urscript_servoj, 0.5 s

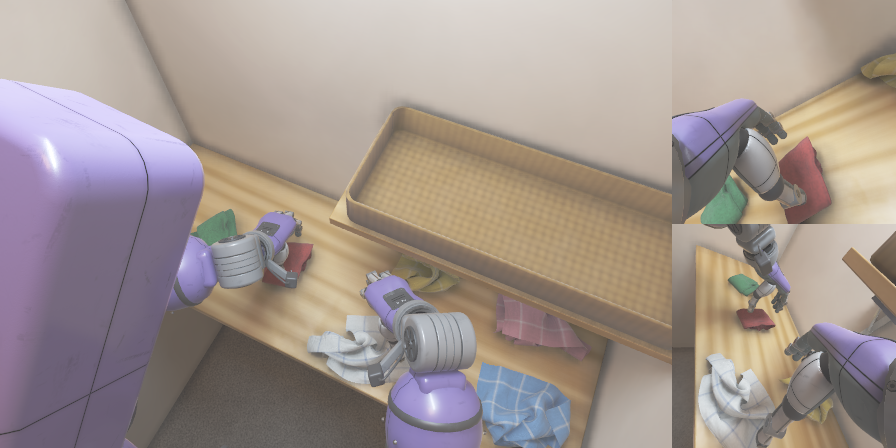R joints 23 20 -6 128 44 -97 -21, 380 -130 963, 0 0 -100, 65 76 0, 96, tips 15 -12 123, 21 106 124, 4 107 125, -13 107 122. L joints 43 31 -56 112 3 -85 68, 457 101 881, 7 1 -100, -98 -18 -7, 72, tips 15 -3 125, 21 -90 126, 4 -90 126, -13 -91 122. Torso joints 505. Base. Camera 132 -212 1748, 42 26 -87, 44 -90 -5
servoj([0.4000, 0.3483, -0.1031, 2.2314, 0.7658, -1.6850, -0.3621]) # right
rq_move(0) # right
set_thumb([0.015, -0.012, 0.123]) # right
set_index([0.021, 0.106, 0.124]) # right
set_middle([0.004, 0.107, 0.125]) # right
set_ring([-0.013, 0.107, 0.122]) # right
servoj([0.7507, 0.5420, -0.9687, 1.9555, 0.0480, -1.4861, 1.1907]) # left
rq_move(64) # left
set_thumb([0.015, -0.003, 0.125]) # left
set_index([0.021, -0.090, 0.126]) # left
set_middle([0.004, -0.090, 0.126]) # left
set_ring([-0.013, -0.091, 0.122]) # left
set_torso([0.505])
set_base([0.000, 0.000, 0.0000])

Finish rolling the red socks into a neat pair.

set_middle([0.004, 0.106, 0.125]) # right
servoj([0.7409, 0.5370, -0.9686, 1.9507, 0.0338, -1.4905, 1.2039]) # left
rq_move(12) # left
set_thumb([0.015, 0.007, 0.124]) # left
set_index([0.021, -0.102, 0.126]) # left
set_middle([0.004, -0.101, 0.126]) # left
set_ring([-0.013, -0.102, 0.122]) # left
set_base([0.000, 0.000, 0.0002])
